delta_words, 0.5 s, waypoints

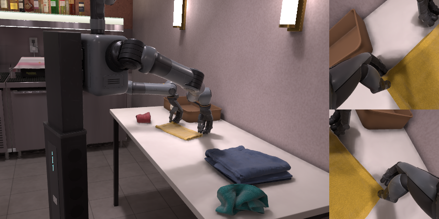R 232 536 1625, -23 92 -30, 56 38 73, 22, tips 17 27 124, 25 66 125, 6 66 125, -14 67 121. L 77 536 1792, -32 92 -21, -78 -38 -50, 23, tips 17 -27 124, 25 -67 125, 6 -67 125, -14 -67 121. Base. Camera 1367, 1 25 97, 100 -4 0

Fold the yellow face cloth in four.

R right 20 up 1 away 17 tipaway 9 tipright 7 open 3t500498500i500502500m500502500r500501500 L right 20 up 1 away 17 tipaway 7 tipright 10 open 2t500501500i500499500m500499500r500499500 B500500500
